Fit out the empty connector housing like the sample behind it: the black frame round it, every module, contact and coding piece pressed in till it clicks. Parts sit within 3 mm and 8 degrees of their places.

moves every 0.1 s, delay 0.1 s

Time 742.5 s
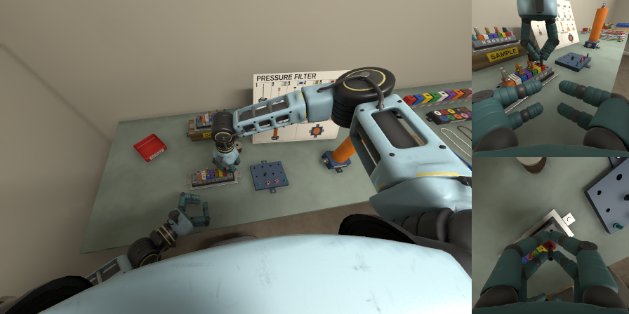C558 R487637322499600501588501453000t519493630i519506630m481511631r481489631e559554316 L469638289563522575576500436020t519518609i519482609m481482609r481518609e388590199 E489558

R501502499
R501503499
R501504499
R501504499
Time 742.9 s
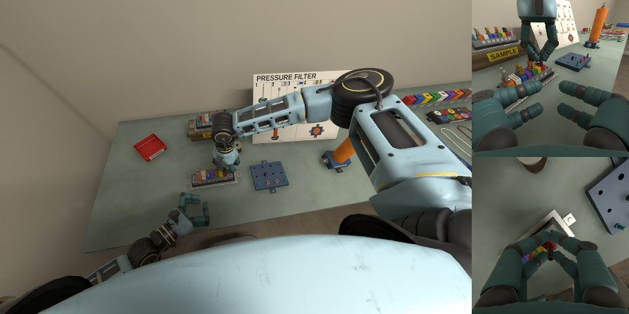C558 R487638322499600501588501453000t519493630i519506630m481511631r481489631e558554316 L469638289563522575576500436020t519518609i519482609m481482609r481518609e388590199 E489558

hold
hold
hold
R501503499
R501504499
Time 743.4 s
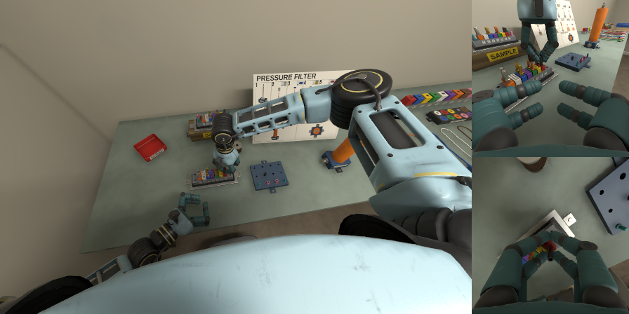C558 R487638322499600501588501453000t519493630i519506630m481511631r481489631e558555316 L469638290563522575576500436020t519518609i519482609m481482609r481518609e388590200 E489558

R501505499
R501505499
hold
hold
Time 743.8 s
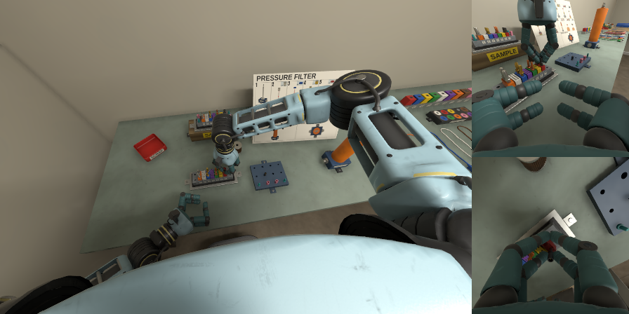C558 R486639322499600501588501453000t519493630i519506630m481511631r481490631e558555316 L469638290563522575576500436020t519518609i519482609m481482609r481518609e388590200 E489558

hold
hold
R501501499
R501499499
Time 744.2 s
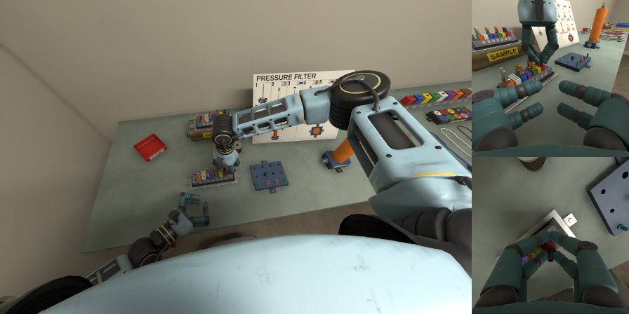C558 R486640322499600500588501453000t519493630i519506630m481511631r481490631e558555316 L469638290563522575576500436020t519518609i519482609m481482609r481518609e388590200 E489558

R501498500
R501497500
hold
R501498499
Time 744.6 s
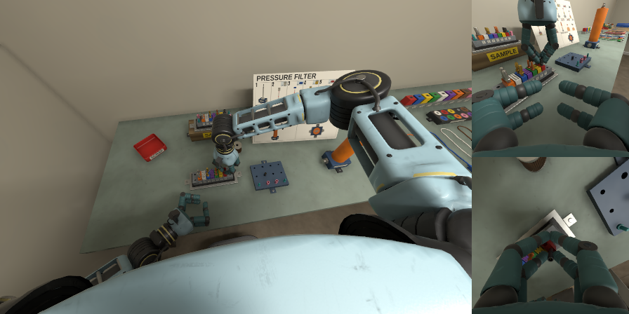C558 R487639322499600501588501453000t519493630i519506630m481511631r481489631e558555316 L469638290563522575576500436020t519518609i519482609m481482609r481518609e388590199 E489558

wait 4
Rt500499500i500501499m500497498r500503498
Rt500494500i500506500m500502499r500498499
Rt500491501i500510501m500505500r500495500
Rm500505500r500495500
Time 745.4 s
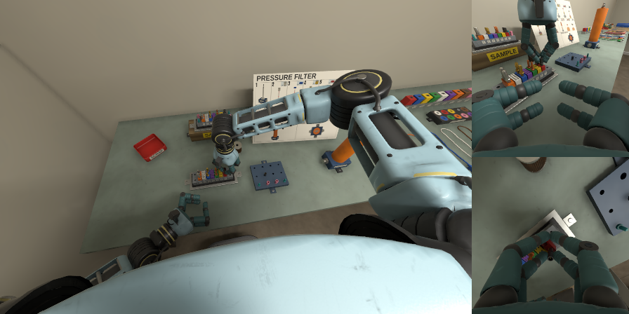C558 R487639322499600501588501453000t519491630i519508630m481512631r481488631e558555316 L469638289563522575576500436020t519518609i519482609m481482609r481518609e388590199 E489558

hold
hold
hold
hold
R501486499t500501500i500499500m500499500r500501500e500490501
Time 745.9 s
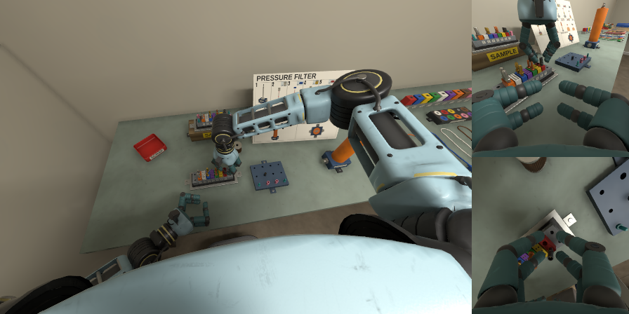C558 R487639322499600501588501453016t519484631i519516631m481517631r481484631e558555316 L469638289563522575576500436020t519518609i519482609m481482609r481518609e388590199 E489558

R504473499
R521466500500497500500
R541470501500494500500
R560480503500489500500
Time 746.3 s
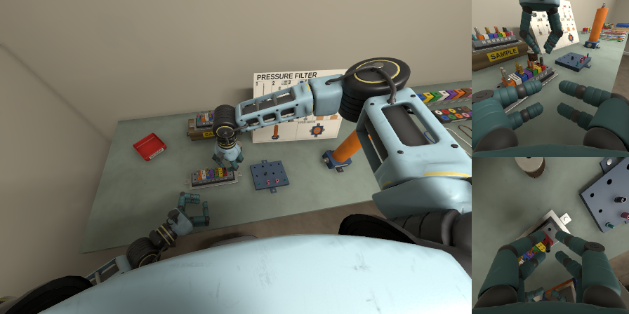C558 R492629323499600501589501455015t519485631i519515631m481516631r481484631e565548316 L469637289563522575576500436020t519518609i519482609m481482609r481518609e389590199 E489558

R572491503499486499500
R577503503499485499500
R575512503499485499500e560500472
R563524502499488499500
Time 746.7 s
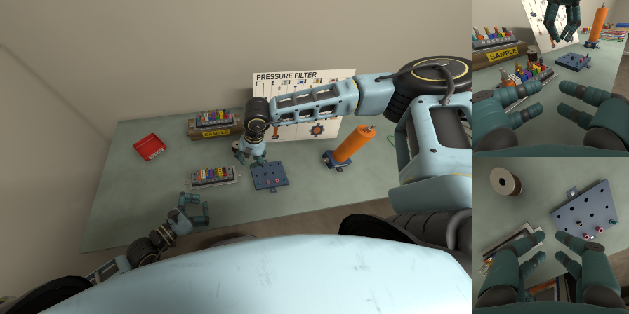C558 R514628324499600501595501469014t519485631i519515631m481516631r481485631e585546309 L469637289563522575576500435020t519518609i519482609m481482609r481518609e388590199 E489558

R548532501499491499500
R530534500
R517529500
R508519499
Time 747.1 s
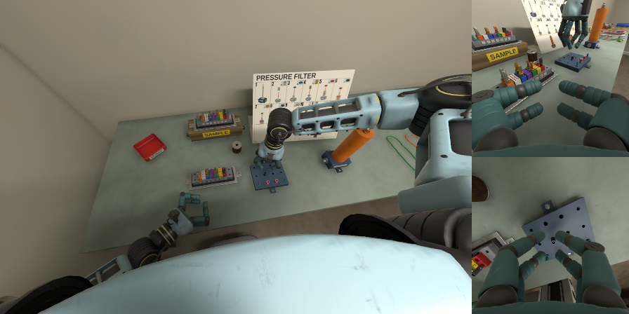C558 R526638325499600499597500476014t519485631i519515631m481516631r481485631e592549305 L469638290563522575576500436020t519518609i519482609m481482609r481518609e388590199 E489558

hold
hold
hold
R500500499
hold
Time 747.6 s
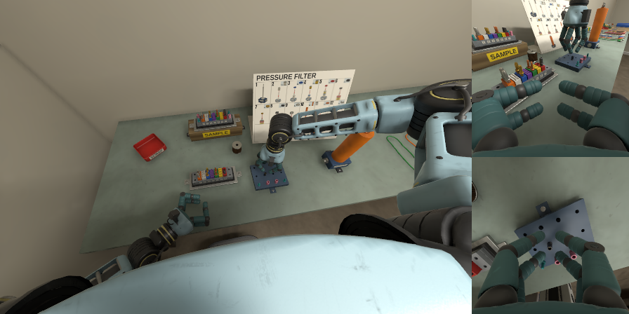C558 R527641325500600500597500476014t519485631i519515631m481516631r481485631e593551304 L469638290563522575576500436020t519518609i519482609m481482609r481518609e388590199 E489558

hold
hold
R499499499
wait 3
R500506500
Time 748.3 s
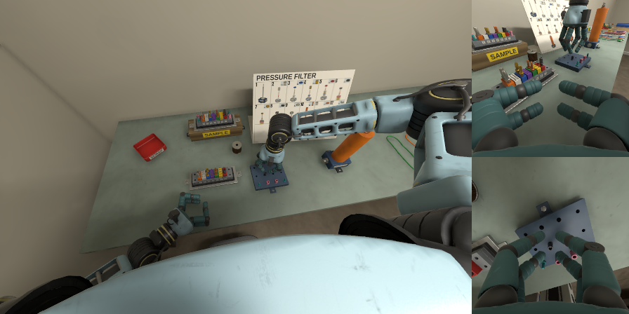C558 R527641325500600500597500476014t519485631i519515631m481516631r481485631e592551304 L469638290563522575576500436020t519518609i519482609m481482609r481518609e388590199 E489558

R500511500
R500515499
R500515499
R500513499501500500500
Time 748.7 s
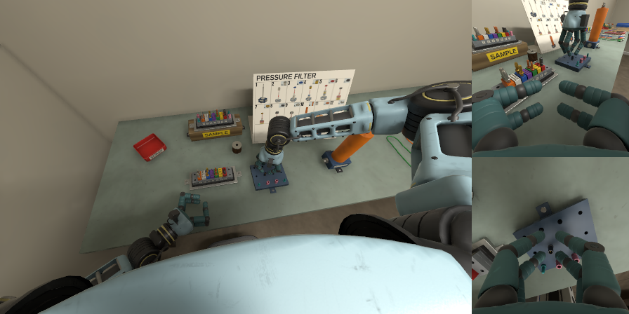C558 R527645325500600499597500476014t519485631i519515631m481516631r481485631e591553305 L469638290563522575576500436020t519518609i519482609m481482609r481518609e388590199 E489558

R500510499
R500507499
Rt500505500i500495500m500495500r500505500
hold
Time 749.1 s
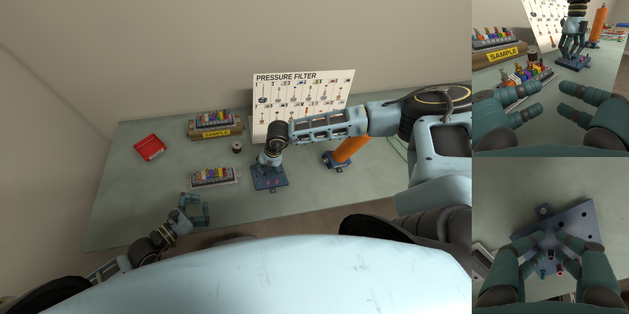C558 R527648325500600500597500476014t519485631i519515631m481516631r481485631e591555305 L469638290563522575576500436020t519518609i519482609m481482609r481518609e388590199 E489558

Rt500505500i500495500m500495500r500505500
R501500499t500505500i500495500m500495500r500505500
Rt500505500i500495500m500499500r500500499
Rt500505500i500495500m500500499r500499500
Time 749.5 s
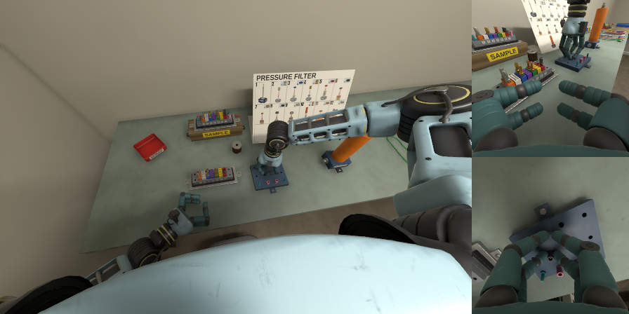C558 R527648325500600500597500476002t519491631i519509631m481511632r481489632e591555306 L469638290563522575576500436020t519518609i519482609m481482609r481518609e388590199 E489558

Rt500501500i500499500m500496499r500504499
Rt500503498i500494497m500491497r500510497
R500499499i500495497r500509497
R500496499t500506497i500491495m500488495r500512495
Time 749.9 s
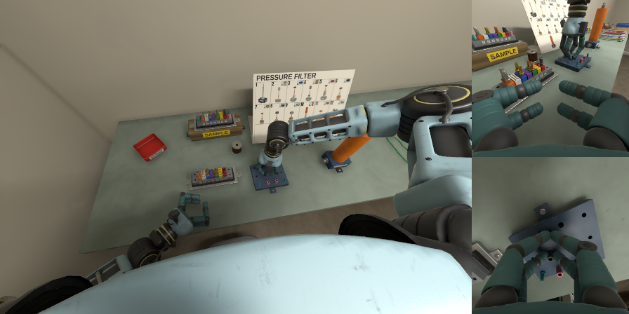C558 R527648325500600500597500476000t519494631i519507631m481511631r481489631e591555305 L469638290563522575576500436020t519518609i519482609m481482609r481518609e388590199 E489558

R500492499t500502499i500497499m500494498r500506498
R500488499
R499483499
R497476498i500497498
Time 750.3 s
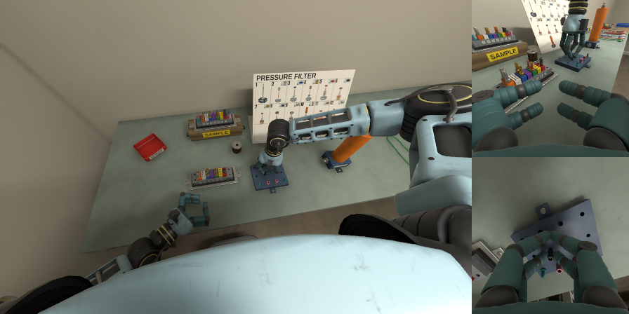C558 R527645325500600500597500476000t519494631i519507631m481511632r481489631e592553305 L469638290563522575576500436020t519518609i519482609m481482609r481518609e388590199 E489558

R491469498e500486501
R472468495e484486510
R451473492e464488521
R434482489i500497499
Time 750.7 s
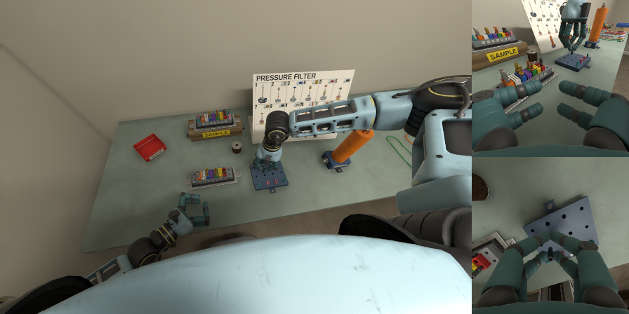C558 R520636324500600500597500476000t519494631i519507630m481511632r481489631e588550307 L469638290563522575576500436020t519518609i519482609m481482609r481518609e388590200 E489558

R427490488
R431496488
R440499488
R453499490
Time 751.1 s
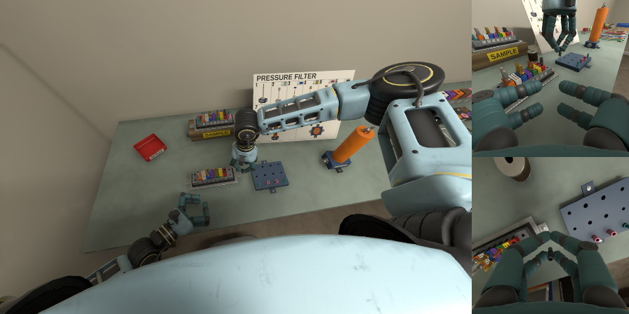C558 R498634320501600500597499476000t519494631i519507630m481511632r481489631e569550315 L469638289563522575577500436020t519518609i519482609m481482609r481518609e389590199 E489558

R466499493
R480499496
R491500498
hold
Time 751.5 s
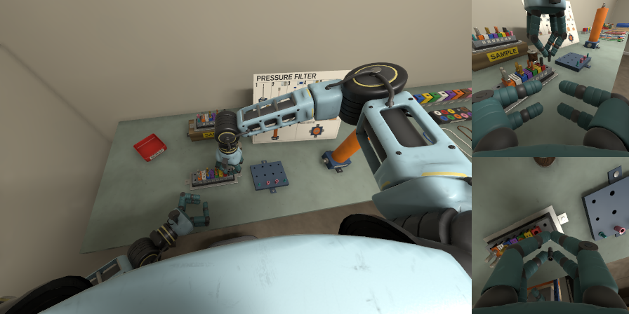C558 R489634319500600500597500476000t519494631i519507630m481511632r481489631e561552316 L469638289563522575577500436020t519518609i519482609m481482609r481518609e388590199 E489558

hold
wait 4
R502499499
hold
hold
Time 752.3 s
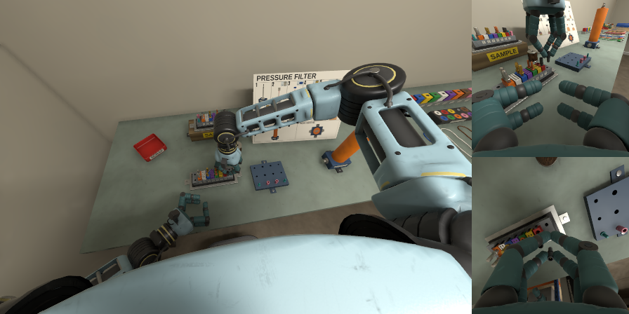C558 R489634319500600500597500476000t519494631i519507630m481511632r481489631e561552316 L469638289563522575576500436020t519518609i519482609m481482609r481518609e388590199 E489558

hold
hold
R500492500
R498484504
R493482514
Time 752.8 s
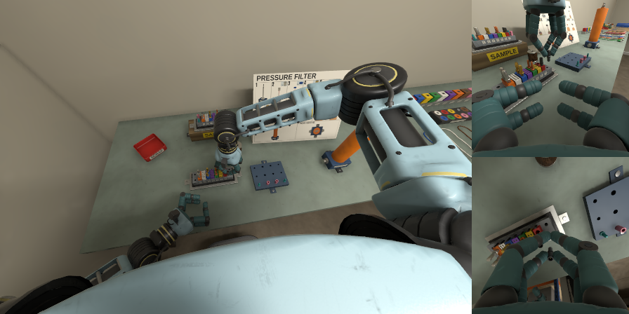C558 R489633319500600500597500476000t519494631i519507630m481511632r481489631e561551316 L469638289563522575576500436020t519518609i519482609m481482609r481518609e388590199 E489558

R488488522
R488502522
R491514517
R496519509
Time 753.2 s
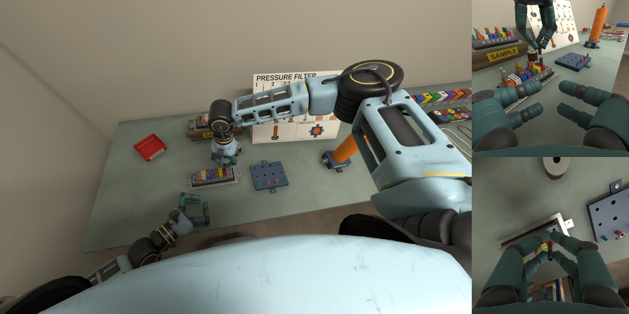C558 R485631326500600500597500476000t519494631i519507630m481511632r481489631e558551316 L469638289563522575577500436020t519518609i519482609m481482609r481518609e388590199 E489558

R499518504
R501513500
R501509499
hold
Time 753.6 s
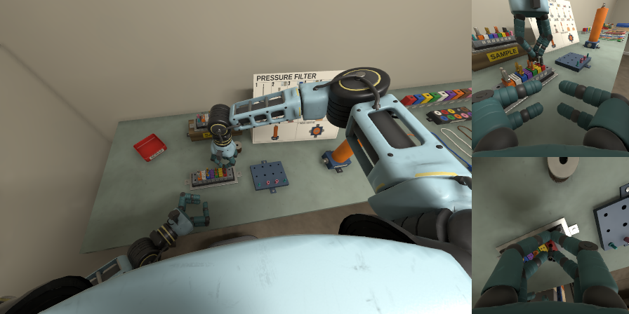C558 R485636327500600500597500476000t519494631i519507630m481511632r481489631e556554316 L469638289563522575576500436020t519518609i519482609m481482609r481518609e388590199 E489558

hold
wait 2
R501500499
R501501499
hold
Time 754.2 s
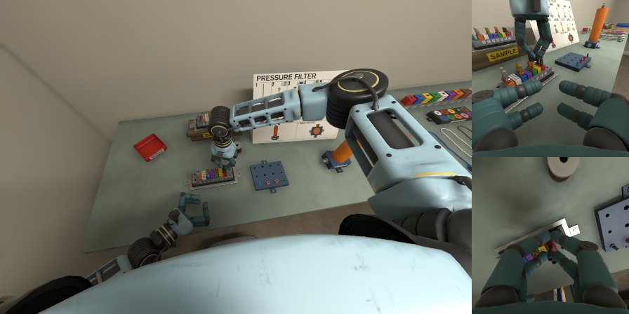C558 R485637327500600500597500476000t519494631i519507630m481511632r481489631e556555316 L469638289563522575576500436020t519518609i519482609m481482609r481518609e388590199 E489558

R501502499
R501502499
R501503499
R501503499
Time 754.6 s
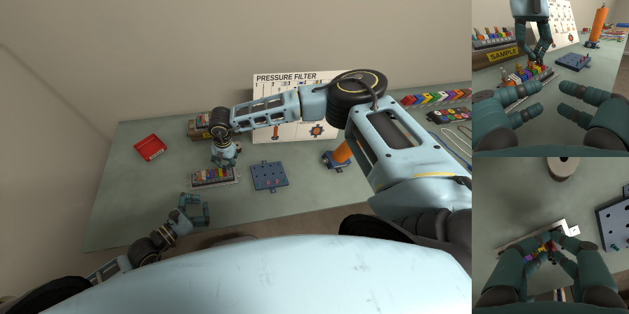C558 R485637327500600500597500476000t519494631i519507630m481511632r481489631e556555316 L469638289563522575576500436020t519518609i519482609m481482609r481518609e388590199 E489558

R501504499
hold
hold
hold
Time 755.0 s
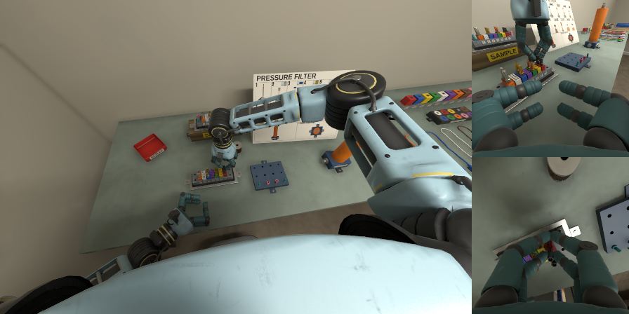C558 R485638327500600500597500476000t519494631i519507630m481511631r481489631e556555316 L469638289563522575576500436020t519518609i519482609m481482609r481518609e388590199 E489558

R501502500
R501503500
R501505500
R501505499
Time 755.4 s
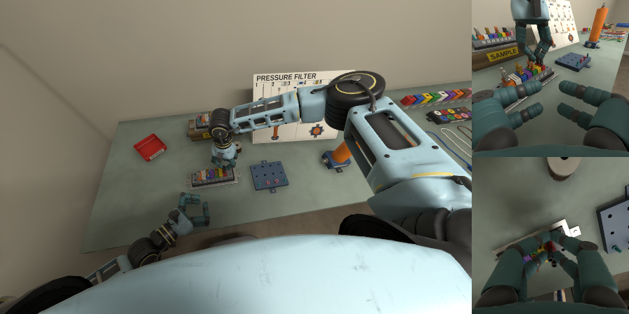C558 R485639327500600500597500476000t519494631i519507630m481511631r481489631e556556316 L469638290563522575576500436020t519518609i519482609m481482609r481518609e388590199 E489558

hold
hold
hold
R501502500
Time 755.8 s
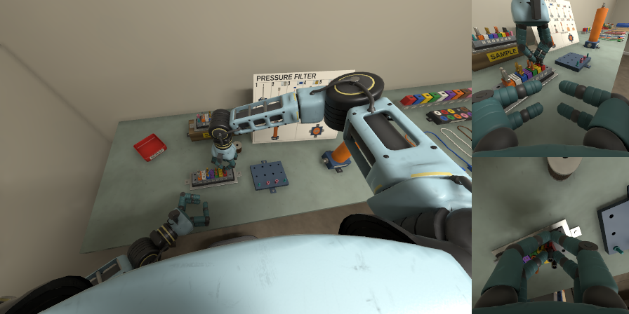C558 R485639327500600500597500476000t519494631i519507630m481510631r481489631e556556316 L469638290563522575576500436020t519518609i519482609m481482609r481518609e388590200 E489558

R501501500
R501500500
R501498500
R501497499
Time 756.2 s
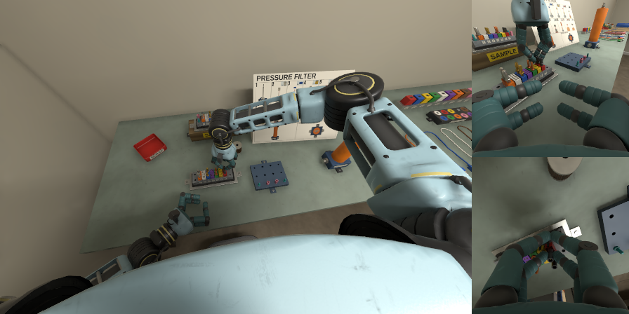C558 R485639327500600500597500476000t519494631i519507630m481511631r481489631e556556316 L469638290563522575576500436020t519518609i519482609m481482609r481518609e388590200 E489558

R501497499
hold
hold
hold
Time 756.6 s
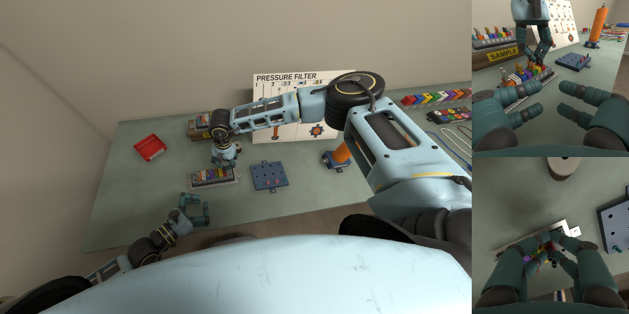C558 R485639327500600500597500476000t519494631i519507630m481511632r481489632e556556316 L469638289563522575576500436020t519518609i519482609m481482609r481518609e388590199 E489558

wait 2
Rt500499499i500500499m500497498r500503498
Rt500494500i500505500m500502499r500498499
Rt500490501i500509501m500505500r500495500
Rm500505500r500495500
Rm500504500
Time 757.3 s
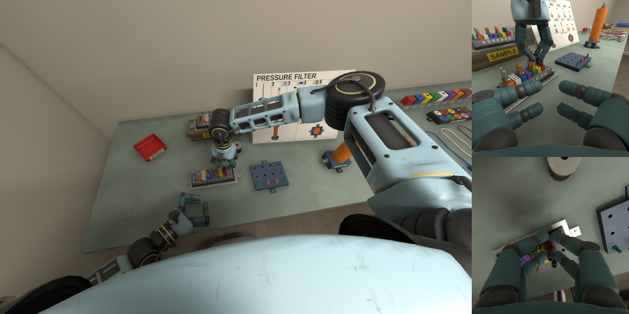C558 R485639327500600500597500476006t519489631i519511630m481513631r481487631e556556316 L469638289563522575576500436020t519518609i519482609m481482609r481518609e388590199 E489558

hold
hold
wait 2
L501489499
L501477499
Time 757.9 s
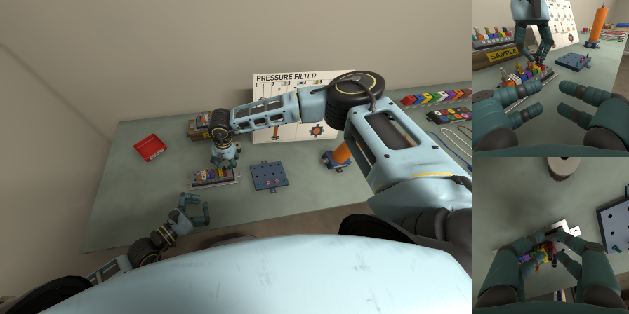C558 R485639327500600500597500476016t519484631i519516631m481517631r481483631e556556316 L469638289563522575576500436020t519518609i519482609m481482609r481518609e388590199 E489558

L501465499
L501459499
L501458499
L501462499
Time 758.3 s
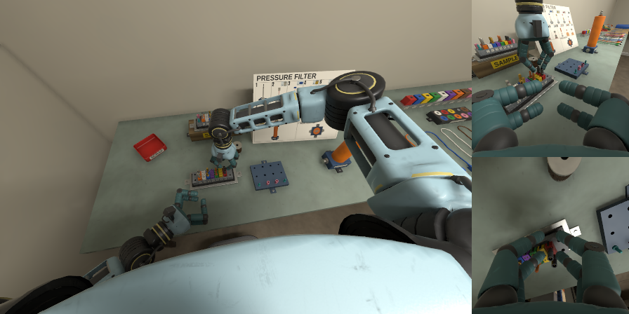C558 R485639327500600500597500476016t519484631i519516631m481517631r481483631e556556316 L469628289563522575576500436020t519518609i519482609m481482609r481518609e388588195 E489558

L501474499
L501486499
hold
hold
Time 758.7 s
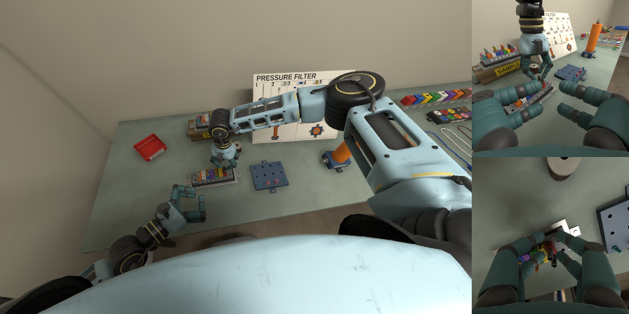C558 R485639327500600500597500476016t519484631i519516631m481517631r481483631e556556316 L469620289563522575576500435020t519518609i519482609m481482609r481518609e390585191 E489558

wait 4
L502499499
hold
hold
hold
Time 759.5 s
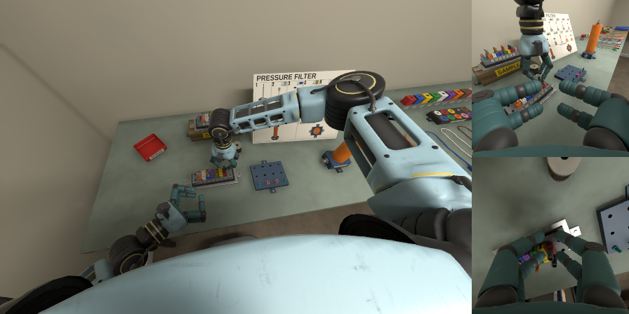C558 R485639327500600500597500476016t519484631i519516631m481517631r481483631e556556316 L469619289563522575577500436020t519518609i519482609m481482609r481518609e390586190 E489558

hold
L502500500
L503500501498501499500
L506500502497502498500
L510499503495504496500
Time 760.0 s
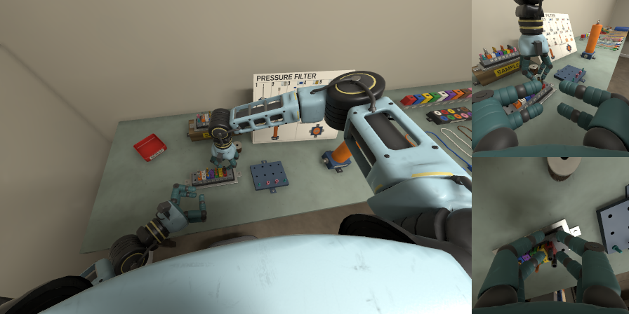C558 R485639327500600500597500476016t519484631i519516631m481517631r481483631e556556316 L470619290564522574576498435020t519518609i519482609m481482609r481518609e390586191 E489558

L514499504493505495500
L517499505490507494500
L519499505488508494500e491511529
Re498497500 L520499505485510495500e489509535
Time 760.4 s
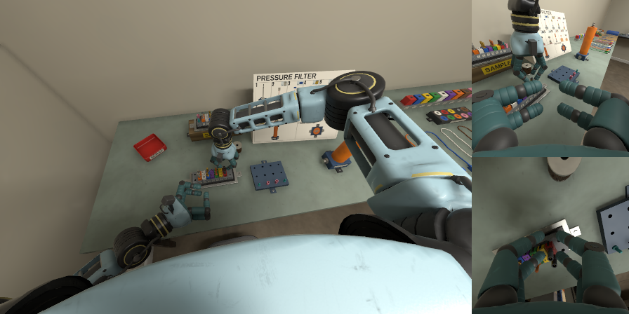C558 R485639327500600500597500476016t519484631i519516631m481517631r481483631e556556316 L475619291570525567571487431020t519518609i519482609m481482609r481518609e389590197 E489558

L520500505483511496500e487508540
L519502504481511497500e487505544
L517504502479511499500e486502547
L513505501476511502500e486497549
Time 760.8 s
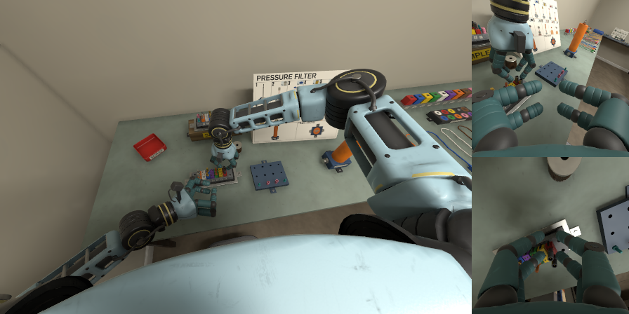C558 R485638327500600500597500476016t519484631i519516631m481517631r481483631e556555316 L481620293577532555563472427020t519518609i519482609m481482609r481518609e386592206 E489558

L508507500475510506500e486492551
L501508499473508510500e486486551
L492510500473505513500e486481550
L483510501473502517500e486475548
